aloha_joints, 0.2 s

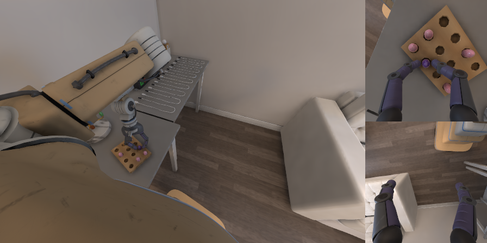R joints -22 139 31 113 -68 39 55, 339 -376 302, 0 0 -100, 0 100 0, 126, tips 0 -74 146, 0 74 147. L joints 100 -2 130 118 57 3 114, 222 385 31, -18 -17 -97, -70 72 0, 22, tips 0 20 146, 0 -19 146. Torso joints 481. Base. Head 32 50. Camera 87 40 586, 54 34 -77, 53 -85 0
[1.738, -0.036, 2.270, 2.063, 0.988, 0.056, 1.993, 0.17, 0.000, 0.020, 0.146, 0.000, -0.019, 0.146, -0.382, 2.421, 0.550, 1.981, -1.182, 0.673, 0.960, 1.00, 0.000, -0.074, 0.146, 0.000, 0.074, 0.147, 0.481, 0.000, 0.000, 0.000, 0.559, 0.873]

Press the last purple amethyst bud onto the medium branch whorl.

[1.737, -0.035, 2.272, 2.061, 0.989, 0.054, 1.992, 0.11, 0.000, 0.016, 0.146, 0.000, -0.016, 0.146, -0.382, 2.421, 0.550, 1.980, -1.182, 0.674, 0.960, 1.00, 0.000, -0.074, 0.146, 0.000, 0.074, 0.147, 0.481, 0.000, 0.000, 0.000, 0.557, 0.873]
